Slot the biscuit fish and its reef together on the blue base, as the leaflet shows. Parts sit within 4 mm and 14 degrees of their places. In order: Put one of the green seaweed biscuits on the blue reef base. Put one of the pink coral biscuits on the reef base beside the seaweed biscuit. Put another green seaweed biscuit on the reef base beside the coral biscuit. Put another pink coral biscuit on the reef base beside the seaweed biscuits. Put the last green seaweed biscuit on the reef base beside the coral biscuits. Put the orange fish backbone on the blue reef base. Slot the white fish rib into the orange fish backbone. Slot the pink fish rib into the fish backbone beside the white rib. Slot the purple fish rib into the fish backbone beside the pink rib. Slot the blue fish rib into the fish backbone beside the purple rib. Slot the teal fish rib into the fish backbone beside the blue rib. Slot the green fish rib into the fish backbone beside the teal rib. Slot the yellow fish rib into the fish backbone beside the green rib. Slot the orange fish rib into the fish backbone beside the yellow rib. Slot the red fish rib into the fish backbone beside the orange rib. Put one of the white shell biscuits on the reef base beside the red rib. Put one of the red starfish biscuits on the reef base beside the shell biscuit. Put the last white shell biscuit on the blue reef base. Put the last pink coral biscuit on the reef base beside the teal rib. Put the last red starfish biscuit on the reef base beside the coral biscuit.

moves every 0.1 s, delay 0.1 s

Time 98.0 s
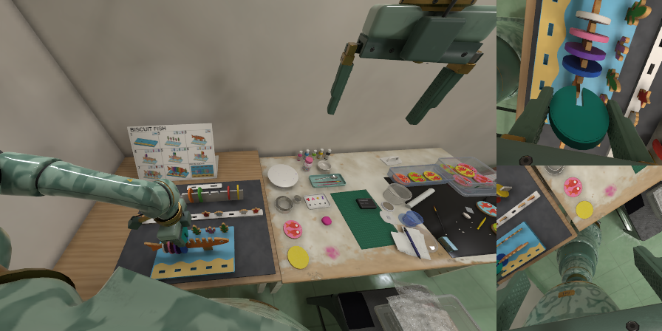C546 R552535311500600499596500474110e602493262 L448637304500600501492499600054e384550296

L500514500
L500517499
L500519500500500499500
L500519499
L500519499
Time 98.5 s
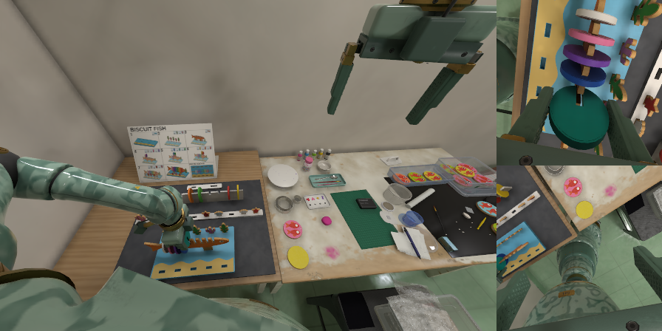C546 R552535311500600499596500474110e602493262 L448645304500600501492499600054e386554297

L500519500
L501519500
L500518500
L500514500
L500510500
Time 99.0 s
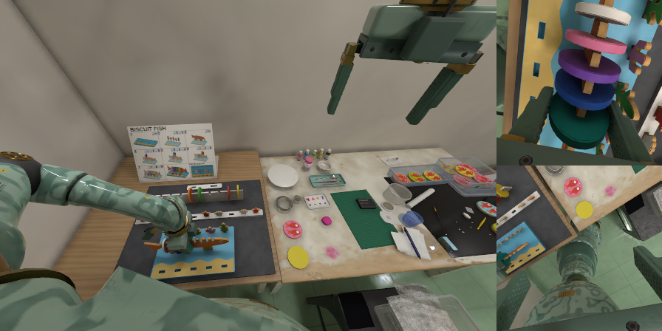C546 R552535311500600499596500474110e602493262 L448656304500600501492499600054e389559299

L500506499
L500503500
hold
hold
hold
hold
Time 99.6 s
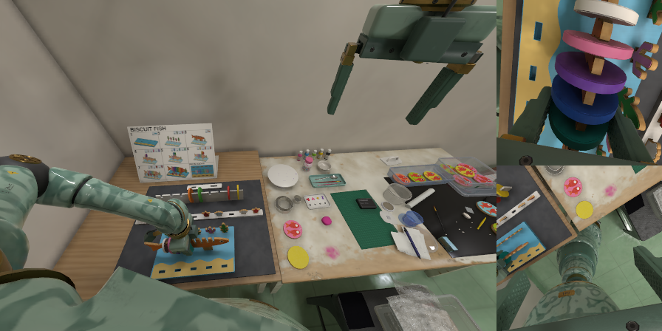C546 R552535312500600499596500474110e602493262 L448659304500600501492499600054e390561300

hold
hold
L500500500500500500507
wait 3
L500498499
L500491499
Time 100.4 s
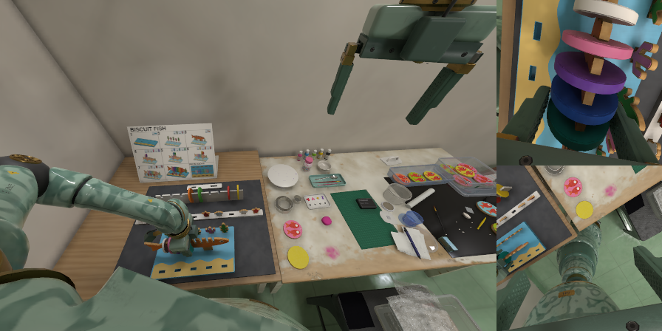C546 R552535311500600499596500474110e602493262 L448659304500600501492499600061e390561300

L500481499
L499471499
L499464500
L499467509
L498476521
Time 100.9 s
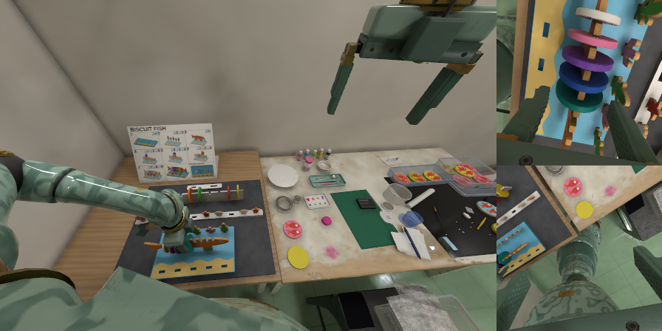C546 R552535312500600499596500474110e602493262 L448645305501600501492499600061e386555297

L498488536
L497497548500500501503
L497504553
L496507554
L496508554e518500517
